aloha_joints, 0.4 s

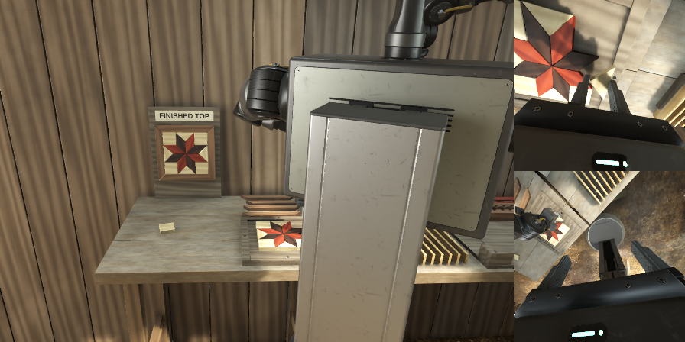R joints 131 0 -88 121 -68 35 -142, 317 12 453, 0 0 -100, 0 -100 0, 110. L joints 73 38 -108 118 -70 -25 19, 379 245 66, 0 -1 -100, 51 -86 0, 33. Torso joints 863. Base. Camera -673 -91 654, 83 43 -35, 46 -89 2
[1.278, 0.658, -1.885, 2.066, -1.228, -0.433, 0.337, 0.30, 2.282, 0.006, -1.528, 2.106, -1.191, 0.619, -2.473, 1.00, 0.863, 0.000, 0.000, 0.000]

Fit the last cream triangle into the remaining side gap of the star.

[1.229, 0.644, -1.893, 1.996, -1.191, -0.459, 0.277, 0.01, 2.282, 0.006, -1.528, 2.106, -1.191, 0.619, -2.473, 1.00, 0.863, 0.000, 0.000, 0.000]
